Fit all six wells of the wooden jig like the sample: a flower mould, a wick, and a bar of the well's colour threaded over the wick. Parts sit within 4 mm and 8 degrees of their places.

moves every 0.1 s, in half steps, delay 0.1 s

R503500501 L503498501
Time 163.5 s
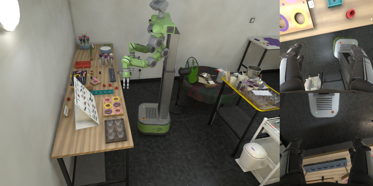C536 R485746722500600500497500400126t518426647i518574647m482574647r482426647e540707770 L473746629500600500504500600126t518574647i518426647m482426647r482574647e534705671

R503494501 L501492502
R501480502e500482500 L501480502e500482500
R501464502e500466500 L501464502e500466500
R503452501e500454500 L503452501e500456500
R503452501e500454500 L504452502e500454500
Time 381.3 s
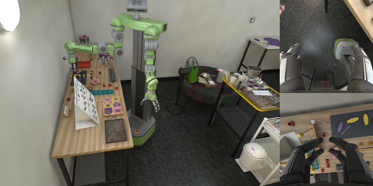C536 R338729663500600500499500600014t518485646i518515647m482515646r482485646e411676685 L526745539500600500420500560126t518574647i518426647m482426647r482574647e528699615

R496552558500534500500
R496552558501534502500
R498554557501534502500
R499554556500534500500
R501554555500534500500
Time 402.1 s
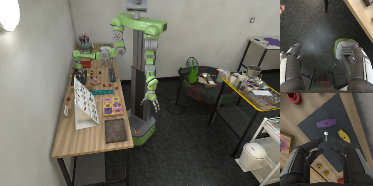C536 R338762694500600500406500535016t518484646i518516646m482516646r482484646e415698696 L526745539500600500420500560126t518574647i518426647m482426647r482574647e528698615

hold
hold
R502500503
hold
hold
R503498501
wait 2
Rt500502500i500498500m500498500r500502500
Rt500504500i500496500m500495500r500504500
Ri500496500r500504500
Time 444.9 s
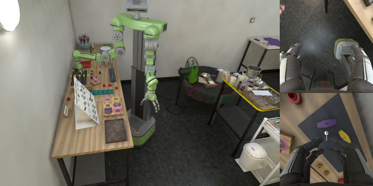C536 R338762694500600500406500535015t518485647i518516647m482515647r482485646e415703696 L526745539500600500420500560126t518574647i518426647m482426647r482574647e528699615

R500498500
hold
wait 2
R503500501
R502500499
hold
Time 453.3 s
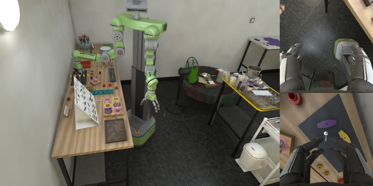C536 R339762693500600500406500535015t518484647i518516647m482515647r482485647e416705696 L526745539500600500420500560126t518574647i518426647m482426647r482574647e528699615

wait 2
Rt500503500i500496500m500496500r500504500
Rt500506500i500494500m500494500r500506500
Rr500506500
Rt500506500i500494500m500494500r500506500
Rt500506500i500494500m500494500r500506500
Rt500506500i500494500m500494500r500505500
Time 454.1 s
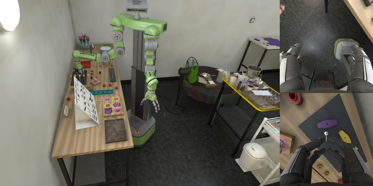C536 R339762693500600500406500535002t518491647i518509647m482509647r482491647e416705696 L526745539500600500420500560126t518574647i518426647m482426647r482574647e528699615

Rt500502499i500497498m500497498r500503498
Rm500498498
Rr500502498
Rt500501499
hold
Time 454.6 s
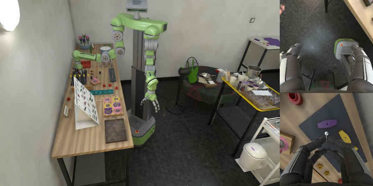C536 R339762693500600500406500535000t518492647i518508646m482507646r482493646e416705696 L526745539500600500420500560126t518574647i518426647m482426647r482574647e528699615

hold
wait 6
Ri500499500
Rt500501500m500499500r500501500
Rt500499500i500501500m500501500r500499500
Rt500498500i500501500m500502500r500498500
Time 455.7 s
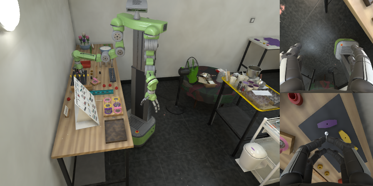C536 R339762693500600500406500535000t518492647i518508647m482507647r482493647e416705696 L526745539500600500420500560126t518574647i518426647m482426647r482574647e528699615

Rt500497500i500502500m500502500r500498500
Rt500497500i500503500m500503500r500497500
Rt500494500i500506500m500507500r500493500
hold
hold
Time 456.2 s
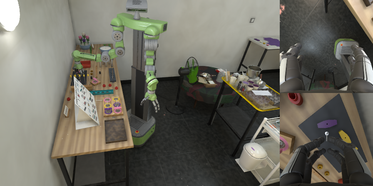C536 R339762693500600500406500535010t518487647i518513647m482512646r482488646e416705696 L526745539500600500420500560126t518574647i518426647m482426647r482574647e528699615

hold
hold
hold
R500500504
hold
R499498503
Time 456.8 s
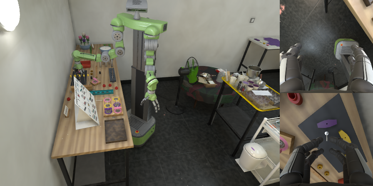C536 R339762694500600500406500535015t518484647i518515647m482515647r482485647e415705696 L526745539500600500420500560126t518574647i518426647m482426647r482574647e528699615

hold
R501498502
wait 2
Rt500505500i500495500m500495500r500505500
hold
Rt500506500i500495500m500495500r500505500
Rt500506500i500494500m500495500r500505500
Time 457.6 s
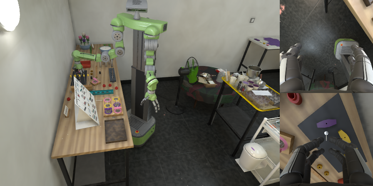C536 R338762694500600500406500535007t518489647i518512647m482512647r482488647e415705696 L526745539500600500420500560126t518574647i518426647m482426647r482574647e528699615

Rt500505500i500495500m500495500r500505500
Rt500505500i500494500m500495500r500505500
Rt500502499i500497498m500498499r500502499
hold
hold
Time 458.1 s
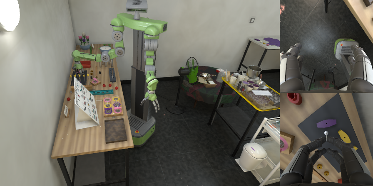C536 R338762694500600500406500535000t518493647i518508647m482507647r482493647e415705696 L526745539500600500420500560126t518574647i518426647m482426647r482574647e528699615

hold
hold
hold
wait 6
R501488502
R503476501
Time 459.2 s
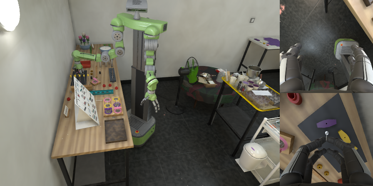C536 R338761694500600500406500535000t518493647i518508646m482507646r482493646e415704696 L526745539500600500420500560126t518574647i518426647m482426647r482574647e528699615

R503464501e497494499
R502454496500498500500
R500442488
R499432478499496498500
R497428458499494498500
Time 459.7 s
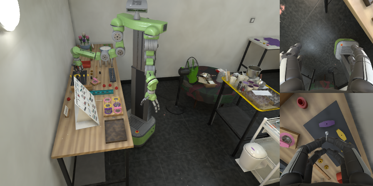C536 R338748691500600500406500534000t518493647i518508646m482507646r482493646e414699695 L526745539500600500420500560126t518574647i518426647m482426647r482574647e528699615

R496426440500492500500
R498424428500490500500
R498422423500490500500
R499420422500490500500
R504420422499490498500
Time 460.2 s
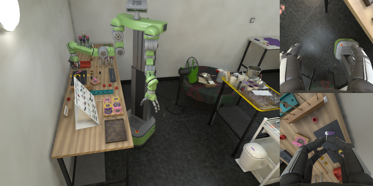C536 R337728672499600501403499525000t518493647i518508646m482507646r482493646e410686688 L526745539500600500420500560126t518574647i518426647m482426647r482574647e528699615

R509420423499490498500
R514422423497490499500
R522436418498488501500e496456465
R531452413500488500500e502468464
R542474416500488500500
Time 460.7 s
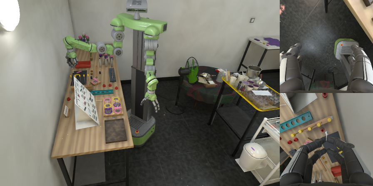C536 R342710650500600501401500515000t518493647i518508646m482507646r482493646e409672679 L526745539500600500420500560126t518574647i518426647m482426647r482574647e528699615

R550494426499488498500e518504471
R562518444499488498500
R572536457497488499500
R582548470497488499500
R590554476500488500500
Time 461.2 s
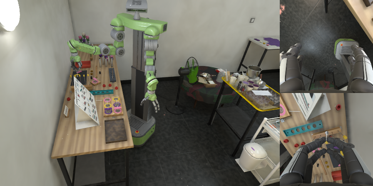C536 R359716634500600500400500504000t518493647i518508646m482507646r482493646e419679676 L526745539500600500420500560126t518574647i518426647m482426647r482574647e528699615

R596552478500488500500
R598550474499488498500
R598548470501488497500
R597546468501486497500
R597542468499486498500
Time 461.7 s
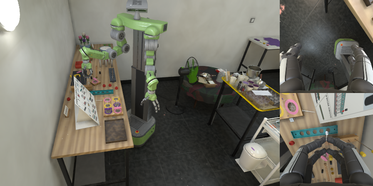C536 R385729627499600501400499492000t518493647i518508646m482507646r482493646e435691681 L527745539500600500420500560126t518574647i518426647m482426647r482574647e528699615

R598538470499486498500
R600536470499486498500
R602534469499486498500
R602530469499486498500
R600526470499486498500
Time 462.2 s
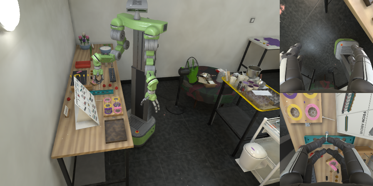C536 R413738618499600500402499479000t518493647i518508646m482507646r482493646e444695686 L527745539500600500420500560126t518574647i518426647m482426647r482574647e528699615

R594522472501488497500
R587520471501488497500
R579516473499490498500
R572512477499490498500
R563510480499492498500
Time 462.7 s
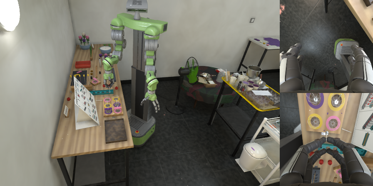C536 R436744611499600501405500468000t518493647i518508646m482507646r482493646e448696685 L527745539500600500420500560126t518574647i518426647m482426647r482574647e528699615

R551512485499492498500
R541516488499494498500
R532516491499496498500
R522514494
R512512498497498499500
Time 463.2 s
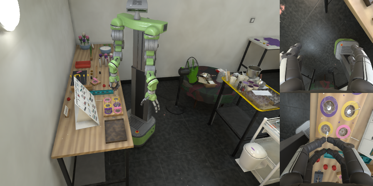C536 R446748607500600501407500464000t518493647i518508646m482507646r482493646e449697683 L527745539500600500420500560126t518574647i518426647m482426647r482574647e528699615

R507508500
hold
R499498503500500500500
hold
R499498503
hold
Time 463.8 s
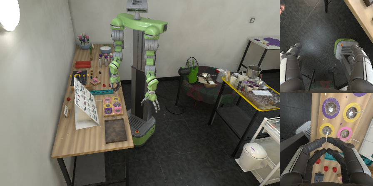C536 R447749607500600500407500463000t518493647i518508646m482507646r482493646e449698683 L527745539500600500420500560126t518574647i518426647m482426647r482574647e528699615

hold
hold
R499500505
hold
Re500542488
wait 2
R499508503
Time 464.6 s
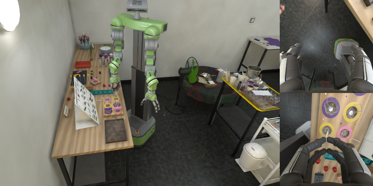C536 R447749607500600500407500463000t518493647i518508646m482507646r482493646e449698683 L527745539500600500420500560126t518574647i518426647m482426647r482574647e528699615

R499518503
R500528500
R501534502
R499534503
R499530503
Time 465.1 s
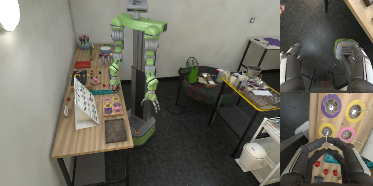C536 R447756607500600500407500463000t518493647i518508646m482507646r482493646e449701683 L527745539500600500420500560126t518574647i518426647m482426647r482574647e528699615

R499524503
R501516502
R501508502
hold
hold
